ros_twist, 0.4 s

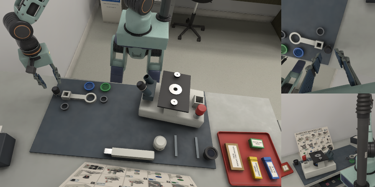R 407 -347 116, 0 0 -100, 51 -86 0, 50. Base. Camera 862 56 767, -56 -1 -83, -9 99 5

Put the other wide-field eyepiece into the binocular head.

twist: {linear: {x: 0.000, y: -0.001, z: -0.021}, angular: {x: 0.00, y: 0.00, z: 0.00}}
gripper: {position: 0.050}
cmd_vel: {linear: {x: 0.000, y: 0.000}, angular: {z: 0.000}}
